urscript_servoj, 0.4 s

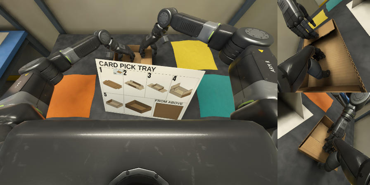R joints 80 24 -89 71 99 -65 -45, 521 -65 84, -1 -21 -98, 3 98 -21, 52, tips 15 15 124, 21 85 125, 4 79 126, -13 79 121, -27 82 110. L joints 62 29 -72 72 91 -56 -46, 529 83 18, 1 -1 -100, -23 97 -1, 50, tips 15 -14 124, 21 -78 126, 4 -81 125, -12 -80 122, -28 -82 109. Torso joints 327. Base. Head 0 66. Camera 58 0 574, 39 0 -92, 0 -100 0
servoj([1.4048, 0.4146, -1.5525, 1.2425, 1.7348, -1.1389, -0.7850]) # right
rq_move(118) # right
set_thumb([0.015, 0.015, 0.124]) # right
set_index([0.021, 0.085, 0.125]) # right
set_middle([0.004, 0.079, 0.126]) # right
set_ring([-0.013, 0.079, 0.121]) # right
set_little([-0.027, 0.082, 0.110]) # right
servoj([1.0766, 0.5112, -1.2546, 1.2526, 1.5908, -0.9782, -0.8107]) # left
rq_move(121) # left
set_thumb([0.015, -0.014, 0.124]) # left
set_index([0.021, -0.078, 0.126]) # left
set_middle([0.004, -0.081, 0.125]) # left
set_ring([-0.012, -0.080, 0.122]) # left
set_little([-0.028, -0.082, 0.109]) # left
set_torso([0.327])
set_base([0.000, 0.000, 0.0000])
set_head([0.0008, 1.1519])

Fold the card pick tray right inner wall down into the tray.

servoj([1.3990, 0.4249, -1.5453, 1.2440, 1.7412, -1.1357, -0.7982]) # right
rq_move(97) # right
set_thumb([0.015, 0.011, 0.124]) # right
set_index([0.021, 0.089, 0.125]) # right
set_middle([0.004, 0.083, 0.125]) # right
set_ring([-0.013, 0.084, 0.121]) # right
set_little([-0.027, 0.085, 0.110]) # right
servoj([1.0614, 0.5047, -1.2628, 1.2341, 1.5856, -0.9710, -0.8281]) # left
rq_move(122) # left
set_thumb([0.013, -0.016, 0.124]) # left
set_index([0.021, -0.079, 0.126]) # left
set_middle([0.005, -0.081, 0.126]) # left
set_little([-0.027, -0.083, 0.109]) # left
set_base([0.000, 0.000, 0.0001])
